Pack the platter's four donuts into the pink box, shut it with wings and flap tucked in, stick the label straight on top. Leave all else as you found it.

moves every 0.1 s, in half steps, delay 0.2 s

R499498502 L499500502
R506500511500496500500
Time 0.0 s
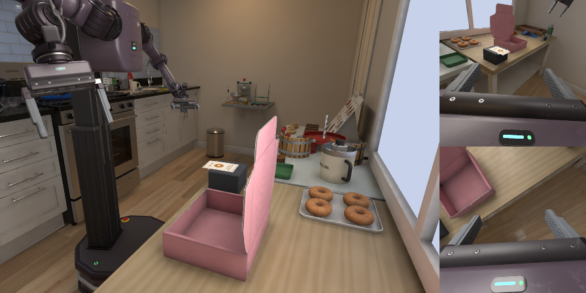C517 R432533378534590474425510435110e355440441 L463553568524510403403497476110e405497682

R536508540501482498500e502510494
R581518589501462496500e509530484 L497498503
R622518642500440496500e516542476
R644506683495422491500e522552472
R640486705490414487500e531556471
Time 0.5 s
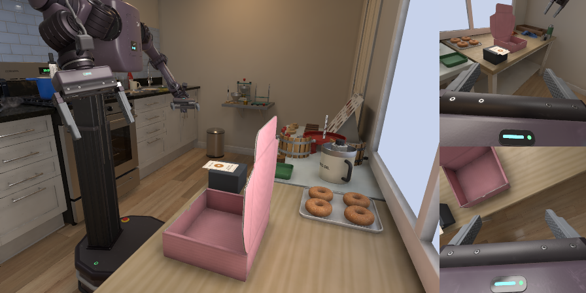C517 R448537397542590486446512417110e357445438 L462553568524510403403497476110e405497682

R614468699486416486500e532548474
R582462671484426485500e532536479
R548466623488448487500e525524486
R521480565493472491500e516514493
R504492521
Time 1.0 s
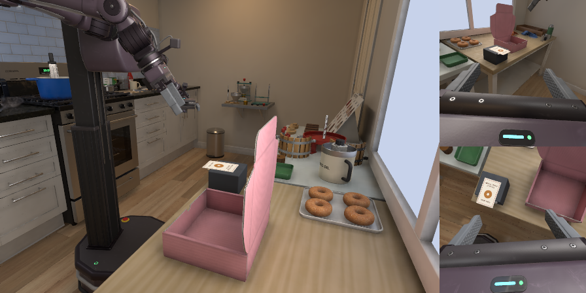C517 R476530445554584509515502401110e365457432 L463553568524510403403497476110e405497682

hold
hold
hold
hold
hold
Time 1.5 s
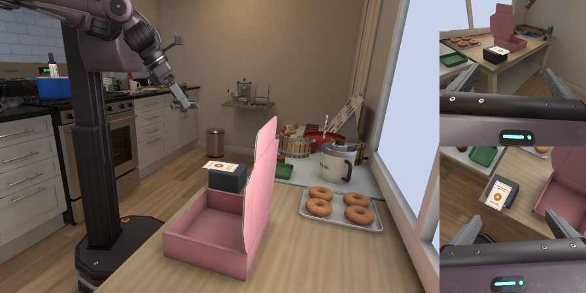C517 R477529448555583511519501402110e365457432 L463553568524510403403497476110e405497682

R495496502
hold
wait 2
L499500502 B501499498
B505495492
B510488482
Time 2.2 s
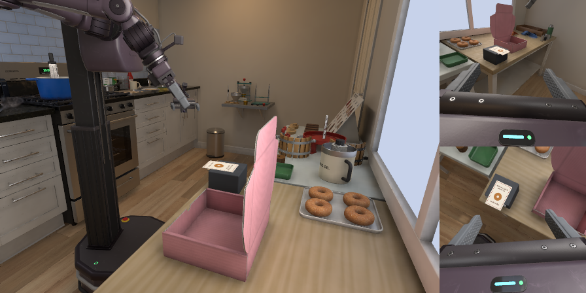C517 R476529447555583511518501402110e365457432 L463553568523510403403497476110e406497682

B517480471
B523474462
B527468453
B531462444
B535456437
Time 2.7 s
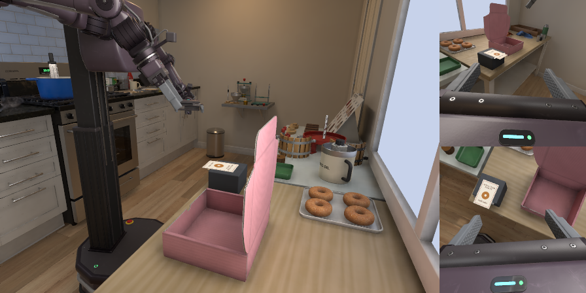C517 R471529424556583504506500400110e359457422 L473553545512510401401497488110e430497665

B538453432
B539450429
B540448425
B541447424
B541448424
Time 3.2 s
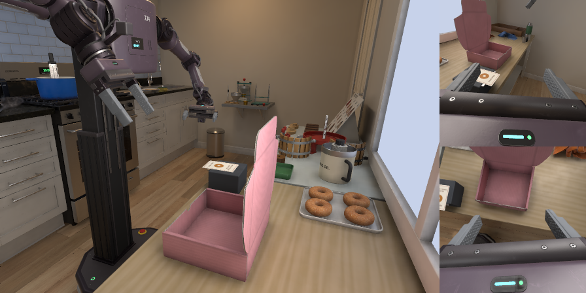C517 R450529375555583489480500402110e341457403 L484553491485510402401497515110e474497618

B540449426
B539451430
B536455434
B533460440
B529464448
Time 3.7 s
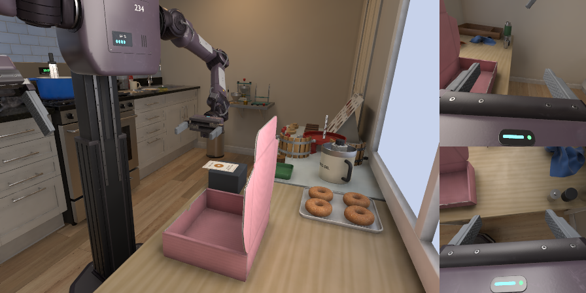C517 R418529334550583476455501410110e317457389 L480553438460510409408497539110e505497559

B525470456
B520477465
B514484475
B508490485
hold
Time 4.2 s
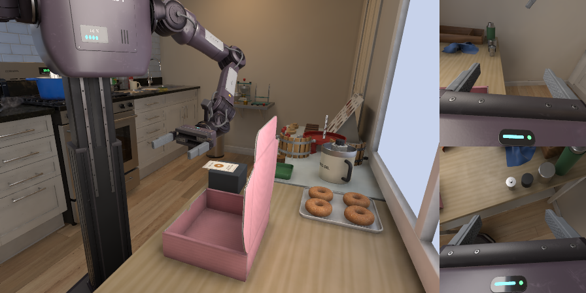C517 R389529311545583467440501420110e303457384 L469553402444510417417497556110e515497522

hold
hold
hold
hold
hold
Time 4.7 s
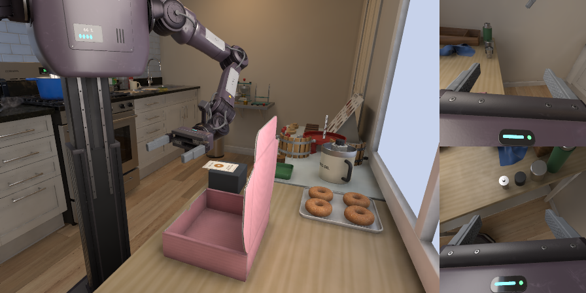C517 R388529312545583466439500421110e302457384 L468553402444510418417497556110e515497520

hold
hold
hold
hold
R524500510500494500460 L523498518502498501479
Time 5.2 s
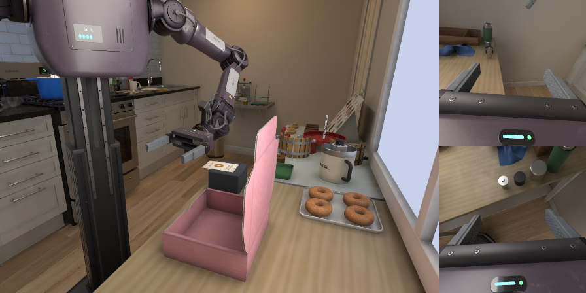C517 R388529311545583466439501421110e302457384 L468553401444510418417497556110e515497520

R551502518500488500460 L546496536502494501500
R571502527500484500460 L565496552503490503500
R585502534500480500500 L579496562503490503500
R594502536498478499500 L585494567503490503500
R594504536498478499460 L585494567505488504500
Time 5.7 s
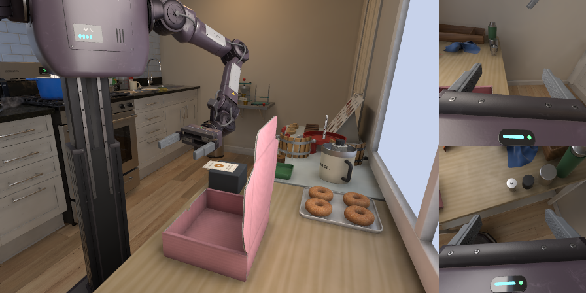C517 R403530316549583472449501414096e306460374 L482552412449511415414494551089e517485525

R594504536500478500460 L586496565505488504500
R594502534500478500460 L587496563504486506500
R594504534501478498500 L592496556506482507500
R594502536499478497500 L596496550508476507500
R593504537498478499500e571522440 L597498537510472508500
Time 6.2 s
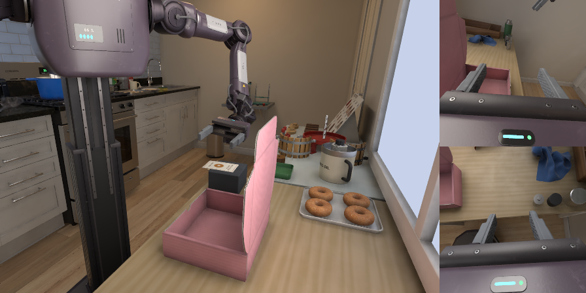C517 R427531325553583482467501406041e320467356 L504551428458514410409488540089e518470528

R592502535498478499500 L595500527511468509500
R592502533500478500500 L590500517511466509500
R592504535500478500500 L582502509513466510500
R592502535499478497500 L578502504513466510500
R590502534499478497500 L575502502513468510500
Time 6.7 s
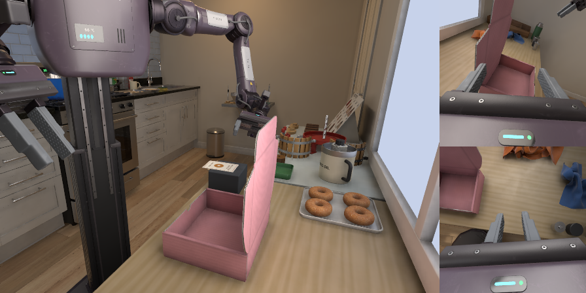C517 R456533336556582494490500401030e342473342 L533551437486523404403476508089e518465528

R584504532500480500500 L575502502513468510500
R577502529500482500500 L572502503513466510500
R561502525501484498500 L568500502514466508500
R545500518501488498500 L565500500514466508500
R522498511 L560500501513466510500
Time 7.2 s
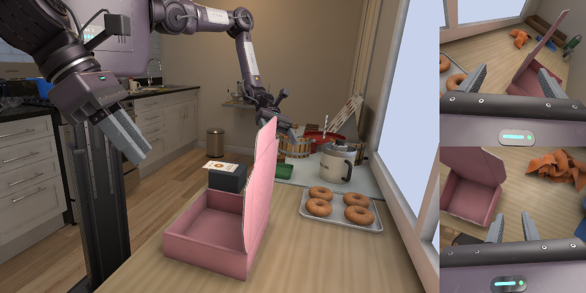C517 R477534344557582504507500400030e365477337 L552552437511533406408468478089e519460527

R503498503 L556502501513468510500
R496498500498500499500 L554500500512468507500
L549500500513466510500
L548502500513466510500
L548502500513468510500
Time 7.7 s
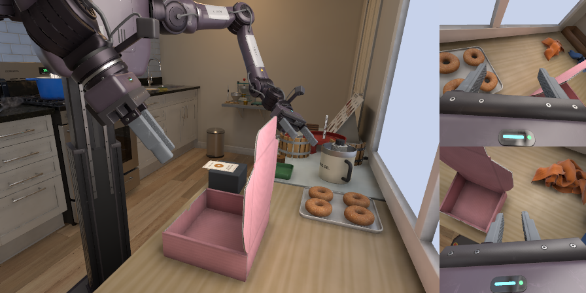C517 R482534346557582506511500401030e368477336 L571553437538548421426465443089e518457527

L545502501513468510500
L541500499513468510500
L539500499513468510500
L539500500514466508500
L537500500515466510500
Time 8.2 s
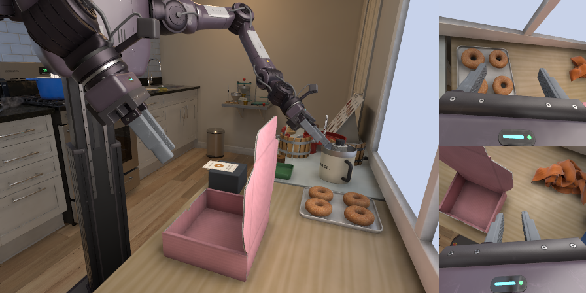C517 R482534346557582506511500401030e368477336 L583554437553560440448467421089e519460527

L535500499515468510500
L534502501513468510500
L532502502513466510500
L532500500513466510500
L532500500515468510500
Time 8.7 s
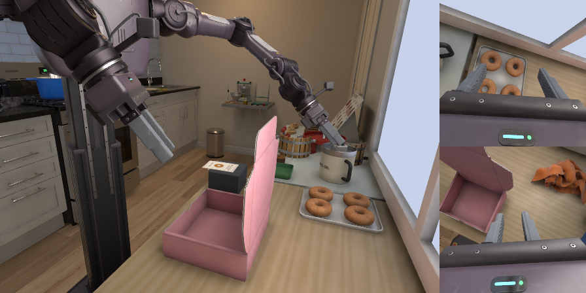C517 R482534346557582506511500401030e368477336 L594555437562571467479474406089e520476524

L530502501515468510500
L528500500513468510500
L529500499513468510500
L528500500513466510500
L528498500514468508500
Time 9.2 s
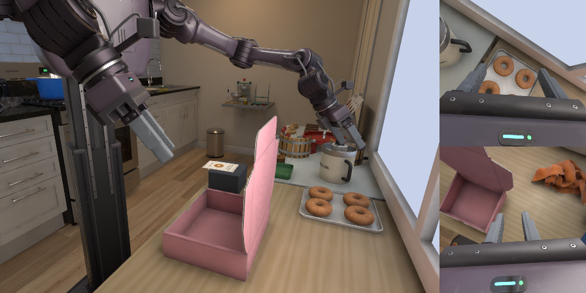C517 R482534346557582506511500401030e368477336 L604555437560580496512486402089e524494505

L526498500514470508500
L520498499510476506500
L511496500507482505500
L503496503
L497496501502498501500
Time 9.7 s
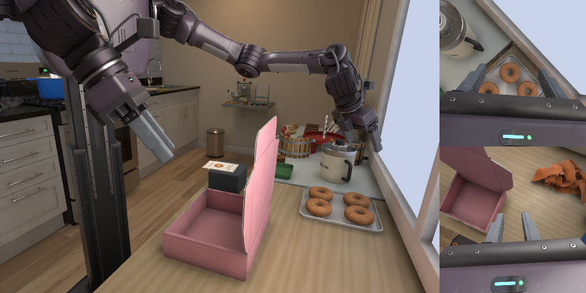C517 R482534345557582506511500401030e368477336 L611556437551584520538499408089e527497484

hold
hold
hold
hold
R496500499 L495498502
R494500498 L493496501
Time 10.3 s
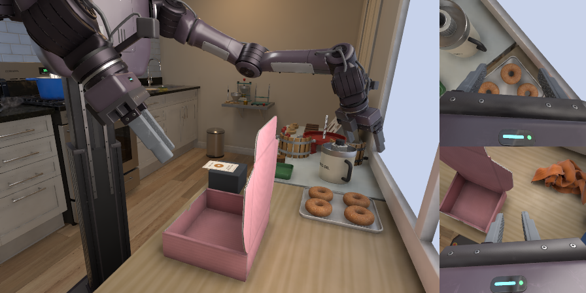C517 R482534346557582506511500401030e368477336 L612556437549584522541500409089e527496483

L493494501
hold
hold
hold
R497504501e504500500 L496504500e503502493
R497516501e504512500 L496516500e503514493
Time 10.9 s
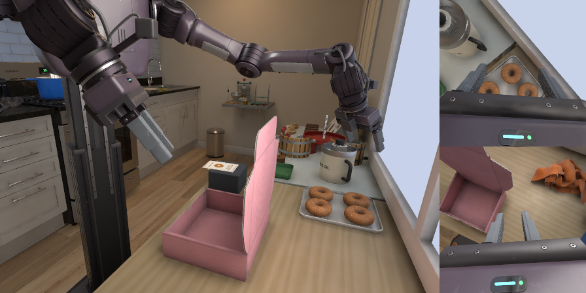C517 R482534345557582506511500401030e367477336 L611556437549584522541500409089e527497483

R496530499e504532500 L497528503e500532494
R496544499e504544500 L497540501e500542494
R497552501e504550501 L496550500e499546493
R497548501e504546501 L496548500e499542493
R497540501e504540500 L496540500e500538494
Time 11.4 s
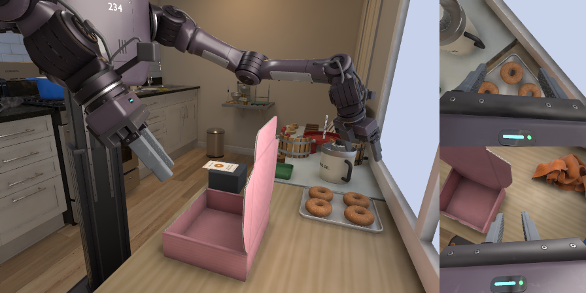C517 R482544345557582506511500401030e368486336 L611566437549584522541500409089e527505483

R496536500e504540500 L496534500e500538494
R496534500e504538500 L497532501e500538494
R497536501e504538500 L497534501e500538494
R497538501e504540500 L496536500e500538494
R497538501e504540500 L496536500e500538494
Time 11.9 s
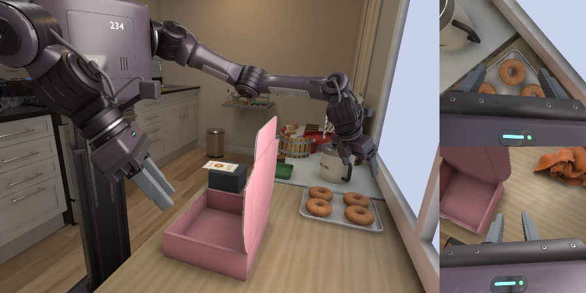C517 R482555345557582506511500401030e367497336 L611577437549584522541500409089e527516483

R497532501e504538500 L496530500e500536494
R496520500e504532500 L497520501e503532493
hold
hold
R497500501
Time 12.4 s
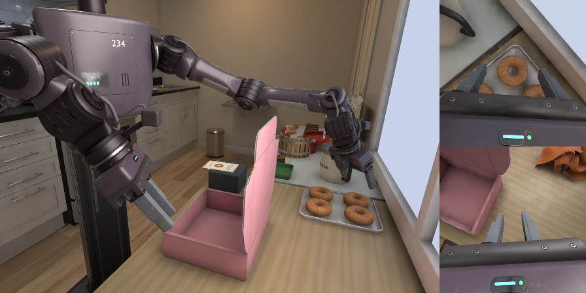C517 R482562345557582506511500401030e367505336 L611584437549584522541500409089e527525483

hold
hold
L500518500
L504538501
L506550502
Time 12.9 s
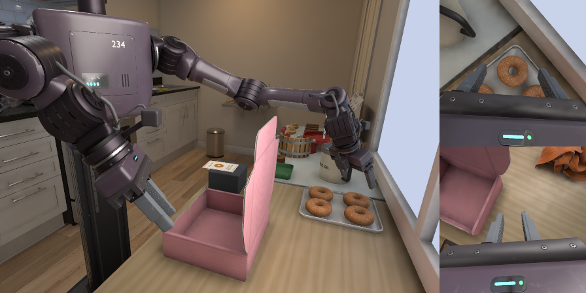C517 R482563345557582506511500401030e367505336 L612586437549584522541500409089e527525483

L506554502
L504548501
L503540503498498499495
L501532503
L497526501
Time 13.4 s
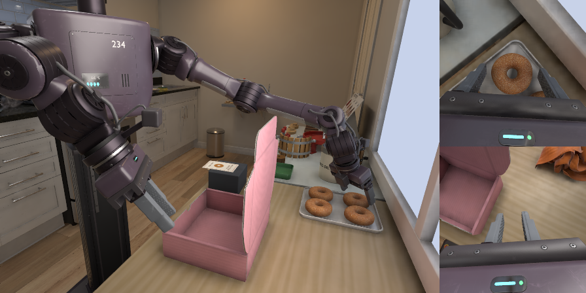C517 R482563345557582506511500401030e367505336 L614601438549584522542500409089e526527480

L497514501
hold
hold
L497498501501500498483
hold
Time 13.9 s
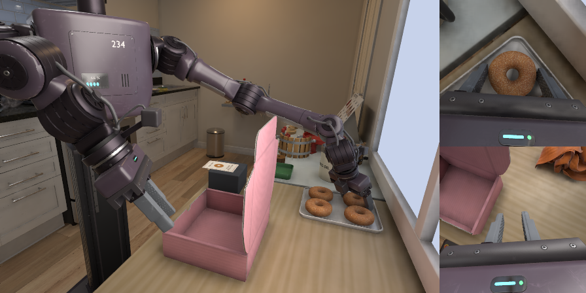C517 R482563345557582506511500401030e367505336 L614604438549584522541500409084e526528478

hold
hold
hold
L496490500
L496482500
L497466501
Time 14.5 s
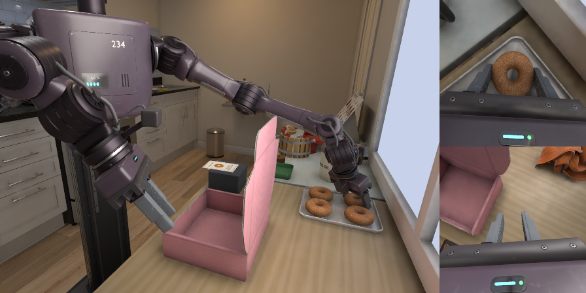C517 R482563345557582506511500401030e367505336 L614604438550584523541500409068e526528479

L497464503
hold
L496494500
hold
hold
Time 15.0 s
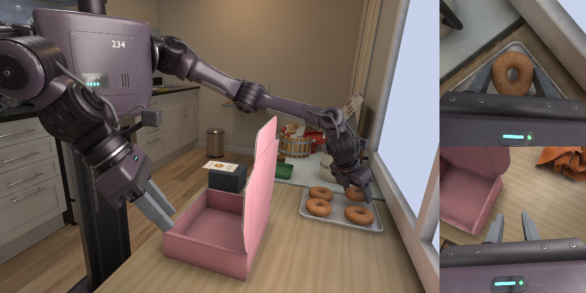C517 R482563345557582506511500401030e367505336 L614598438550584523541500409068e526527480

L497472501500502500500
L493446501500506500500
L480426503500512500500
L459424505500520500500
L433444510500524500500
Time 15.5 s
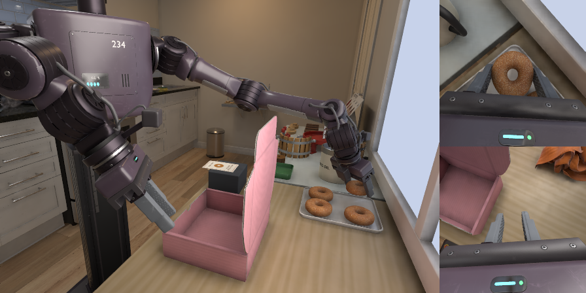C517 R482563345557582506511500401030e367505336 L613589437551584520537500407068e527525485

L409472511500528500500
L399490511500530500500
L396498512502528501500
L396500512501528503500
L397500510499530502500
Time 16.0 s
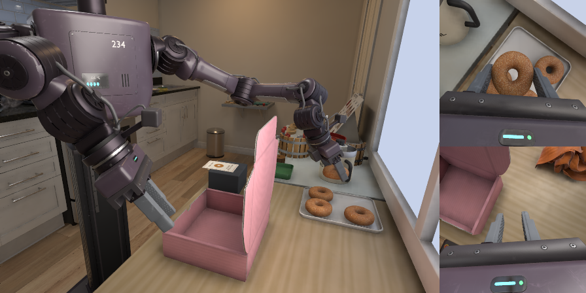C517 R482563345557582506511500401030e367505336 L590581440555583506511500401068e524523506

L396500512499530502500
L396500512499528502500
L395500509499528502500
L393500509501530503500
L393500504501530503500
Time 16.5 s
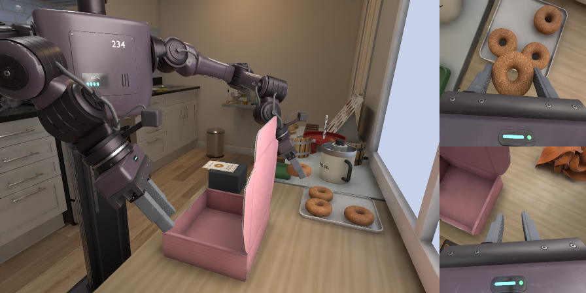C517 R482563345557582506511500401030e368505336 L559581442554584489481500402068e520507523

L394500496499528502500
L405500475500522500500
L419502454500516500500
L450500454499510502500
L472500463e504576458
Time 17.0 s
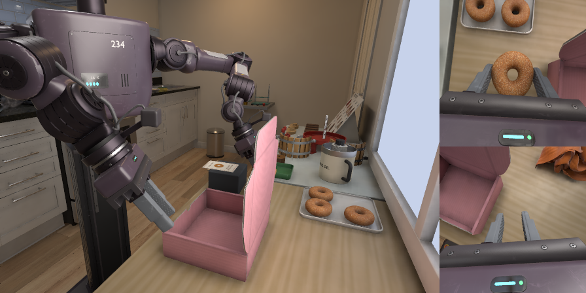C517 R481563345557582506511500401030e368505336 L534581435550584478460500408068e520508523

L482500471500502500500e506550457
L482498471e517524453
L482498471500502500500e526498450
L482498469e534478447
L482500471500502500500e532468442
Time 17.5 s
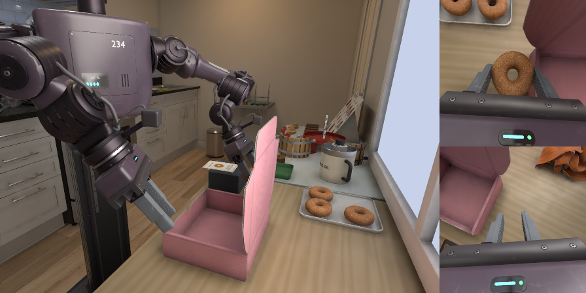C517 R482563345557582506511500401030e368505336 L530581427549584477458500409068e523518511

L482498469e532466442
L483498467500502500500e525466437
L483498467e523468438
L483500467500502500500e515472437
L477500456500504500500e512472423
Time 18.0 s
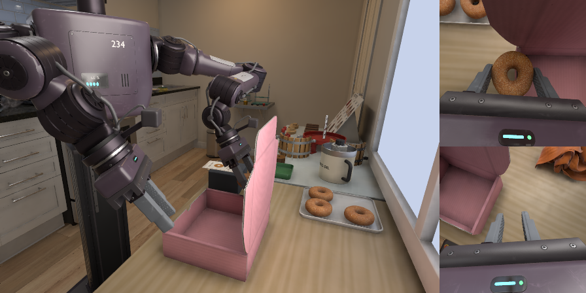C517 R482563345557582506511500401030e368505336 L526581418549584476457500410068e531509495

L467500433500504500500e509466392
L459500414500504500500e498466372
L455500409500504500500e485464371
L455500409500506500500e475458380
L458500412500506500500e465452389
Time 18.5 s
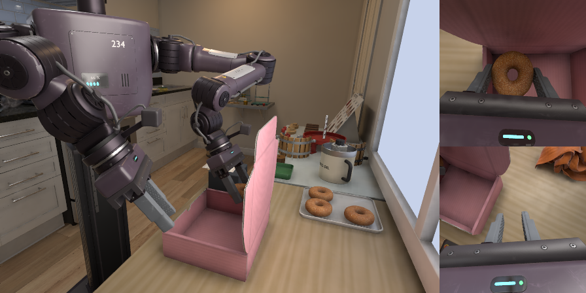C517 R482563345557582506511500401030e368505336 L517582399548584475454500411068e532500466

L462500424500504500500e460454402
L470498445e464466429
L482498465e476482458
L491500485500502500500e489496485
L498498499e497496497
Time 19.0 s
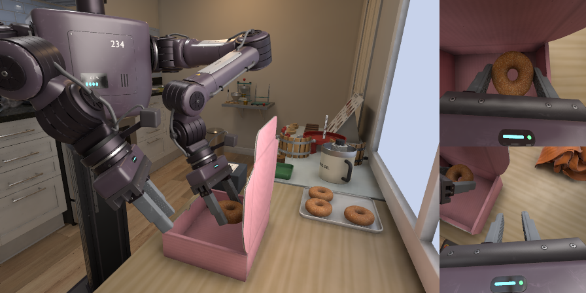C517 R481563345557582506511500401030e367505336 L509583380547584474451501413068e523490443

hold
hold
hold
hold
L500500504
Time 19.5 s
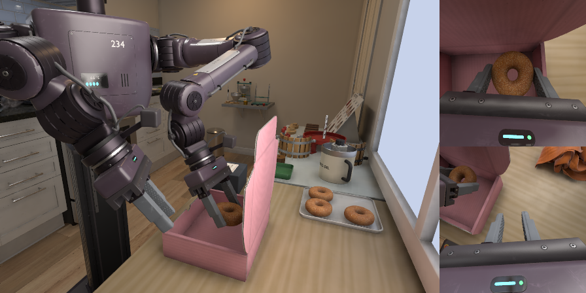C517 R481563345557582506511500401030e367505336 L509583379547584474451501413068e523489443

L502500505
hold
hold
hold
L504518500
L507538499
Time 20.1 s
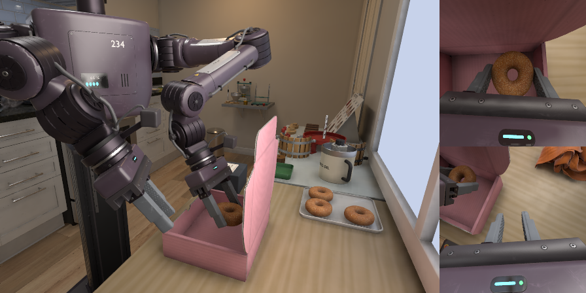C517 R481563345557582506511500401030e367505336 L509583380547584474451501413068e523489443

L512556498
L512564496497500501500
L510556497
L504542500
L502534501
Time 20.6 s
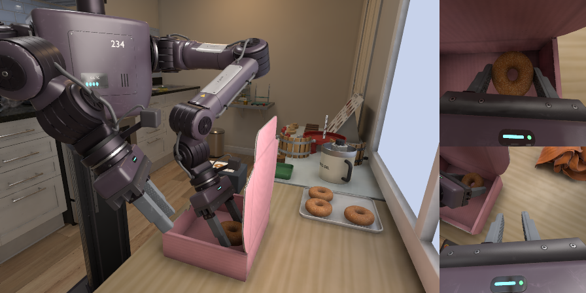C517 R481563345557582506511500401030e367505336 L512598378547584473451500413068e523497442

L499528502500500500514
L499514502
hold
hold
hold
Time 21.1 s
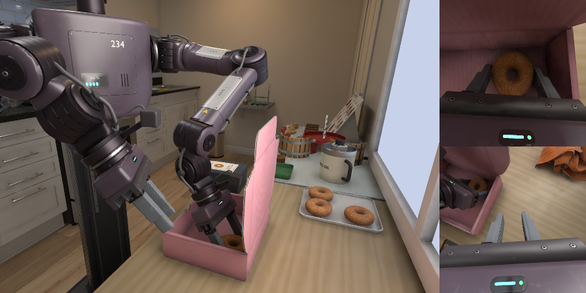C517 R481563345557582506511500401030e367505336 L513604378547584473451500413082e522501442

hold
L497474503
L496446505
L486424507500502500500e507458505
L481412516500504500507e507448509
L491422539500508500500
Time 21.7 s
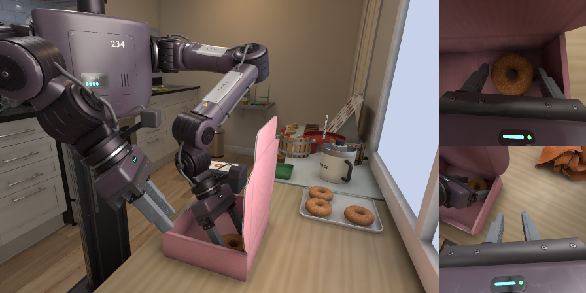C517 R481563345557582506511500401030e367505336 L512596379547584473451500413082e523495443

L509442564500510500500
L529470583500510500500
L541490592500510500500
L544500593500510500500
L543500591500510500500
